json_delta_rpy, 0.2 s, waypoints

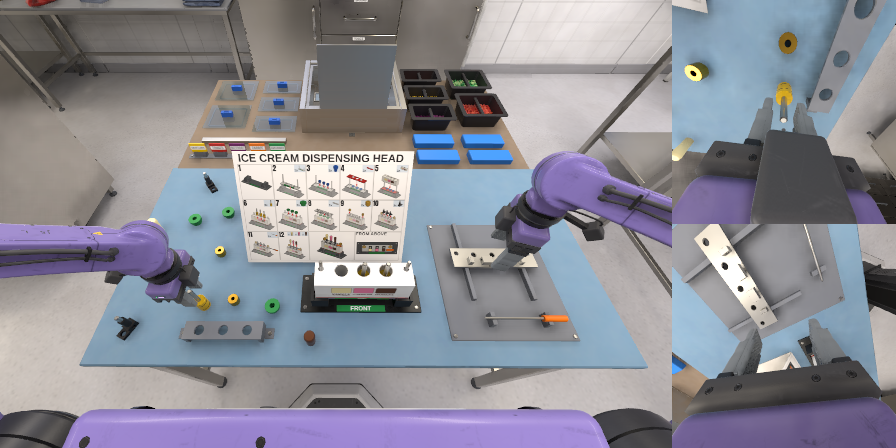R 420 -346 177, 0 0 -100, -95 30 0, 67. L 361 329 76, 0 0 -100, -100 0 0, 32. Base. Head 0 55. Camera 122 0 693, 58 0 -82, 0 -100 0

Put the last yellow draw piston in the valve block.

{"right": {"position": {"x": 0.1, "y": -0.1, "z": -0.1}}, "left": {"position": {"x": 0.2, "y": 0.2, "z": -0.3}, "grip": 0.00}, "base": {"forward": 0.1, "left": 0.0, "turn_left": 0.0}, "head": {"pan": 0.0, "tilt": -0.2}}
